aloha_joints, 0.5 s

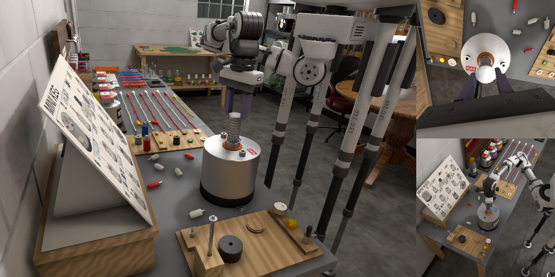R joints 60 99 -72 127 108 -99 59, 602 30 265, 0 0 -100, 17 -98 0, 41. Torso joints 657. Base. Camera 1104 533 518, -57 -70 -43, -80 60 7
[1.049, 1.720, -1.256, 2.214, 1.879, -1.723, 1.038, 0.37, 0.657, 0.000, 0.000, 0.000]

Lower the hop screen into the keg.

[1.054, 1.665, -1.344, 2.253, 1.785, -1.682, 1.047, 0.33, 0.657, 0.000, 0.000, 0.000]
